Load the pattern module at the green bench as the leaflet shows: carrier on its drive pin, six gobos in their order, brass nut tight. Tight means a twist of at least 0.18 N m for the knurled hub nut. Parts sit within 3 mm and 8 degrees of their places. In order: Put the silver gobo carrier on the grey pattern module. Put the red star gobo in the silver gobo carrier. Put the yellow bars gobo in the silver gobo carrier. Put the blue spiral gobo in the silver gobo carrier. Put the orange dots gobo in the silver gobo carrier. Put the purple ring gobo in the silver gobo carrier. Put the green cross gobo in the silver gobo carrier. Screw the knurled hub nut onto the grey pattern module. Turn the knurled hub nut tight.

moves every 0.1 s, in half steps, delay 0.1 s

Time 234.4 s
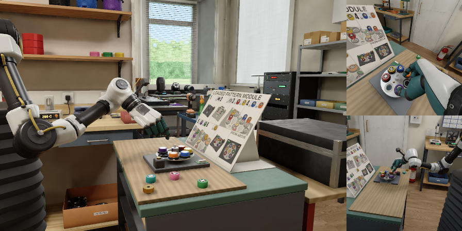C508 R488550473539585534566500425021t515521624i515572626m507543574r490541566l478539559e401542424

B517505444
B519506435
B521507428
B521507427
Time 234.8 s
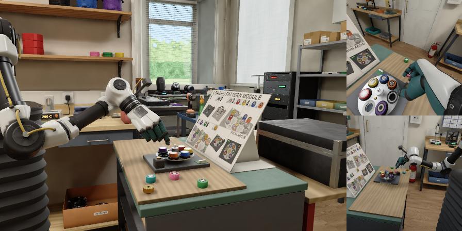C508 R490550453544585527552500415021t515521624i515572626m507543574r490541566l478539560e396542420

B521507427
B519506432
B518505439
B514504451
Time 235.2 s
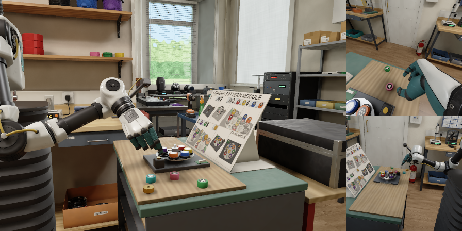C508 R486550429549585517533500406021t515521624i515572626m507543574r490541566l478539560e388542415

B510503465
B506502480
hold
hold
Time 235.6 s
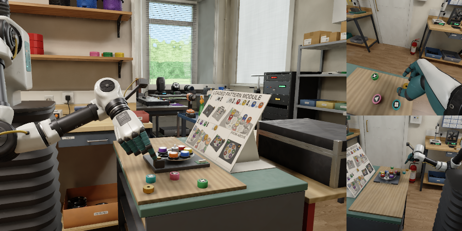C508 R484550418550586513524500403021t515521624i515572626m507543574r490541566l478539560e383542414

hold
hold
hold
hold
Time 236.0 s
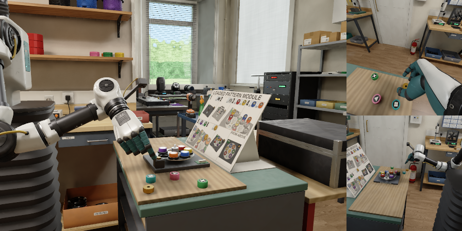C508 R484550419550585513524500403021t515521624i515572626m507543574r490541566l478539560e383542414

R508500504500494500500
R518504504500488500500
R537508504500478500500
R553512505500470500500
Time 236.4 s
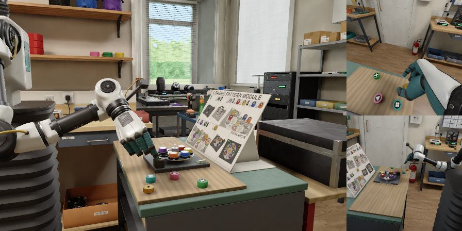C508 R486551419549586516530500404021t515521624i515572626m507543574r490541566l478539560e384541413

R561516505500464500500
R563518506499462498500
R566516507499460498500
R566516507499460498500
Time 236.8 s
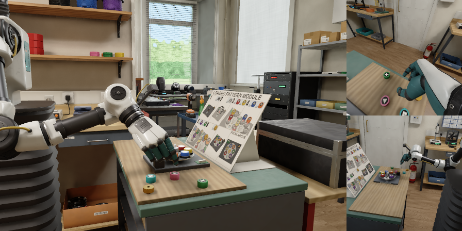C508 R498555420544586527552500414021t515521624i515572626m507543574r490541566l478539560e388538410

R566516507499458498500
R566518507500460500500
R566518507502462499500
R562516508501464497500
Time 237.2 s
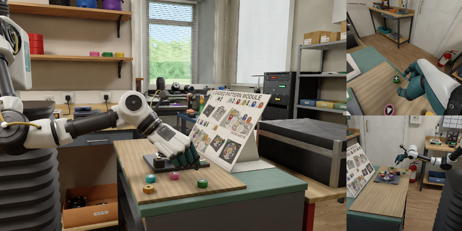C508 R511559422535586538573501432021t515521624i515572626m507543574r490541566l478539560e395535410

R546514505499472498500
R529510505499480498500
R512508504
R503506503
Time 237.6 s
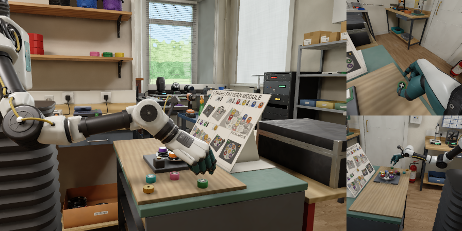C508 R520562423528585544584500446021t515521624i515572626m507543574r490541566l478539560e404531413

R499502503500500500500
R498498501
hold
hold
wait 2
